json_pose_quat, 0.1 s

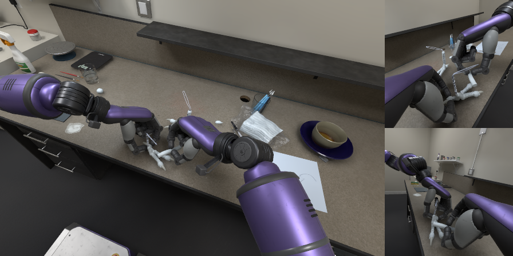R 661 -282 64, -11 49 -86, 74 63 26, 0, tips 30 65 196, 32 96 198, 12 78 114, -18 73 102, -38 71 93. L 675 -168 6, -16 -34 -93, -91 41 0, 3, tips 29 -59 195, 31 -100 198, 12 -76 119, -18 -72 107, -37 -71 97. Camera 306 -460 656, 63 18 -76, 34 -94 5
{"right": {"position": [0.661, -0.282, 0.064], "rotation": [0.153, -0.378, -0.888, -0.210], "gripper": 0.000, "thumb": [0.030, 0.065, 0.196], "index": [0.032, 0.096, 0.198], "middle": [0.012, 0.078, 0.114], "ring": [-0.018, 0.073, 0.102], "little": [-0.038, 0.071, 0.093]}, "left": {"position": [0.675, -0.168, 0.006], "rotation": [0.161, 0.532, -0.825, 0.103], "gripper": 0.003, "thumb": [0.029, -0.059, 0.195], "index": [0.031, -0.100, 0.198], "middle": [0.012, -0.076, 0.119], "ring": [-0.018, -0.072, 0.107], "little": [-0.037, -0.071, 0.097]}}

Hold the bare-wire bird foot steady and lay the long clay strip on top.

{"right": {"position": [0.647, -0.261, 0.058], "rotation": [0.165, -0.341, -0.898, -0.225], "thumb": [0.030, 0.068, 0.194], "index": [0.032, 0.092, 0.197], "ring": [-0.018, 0.074, 0.102]}, "left": {"gripper": 0.000, "thumb": [0.029, -0.061, 0.195], "index": [0.032, -0.098, 0.197], "middle": [0.011, -0.076, 0.120], "little": [-0.037, -0.070, 0.097]}}
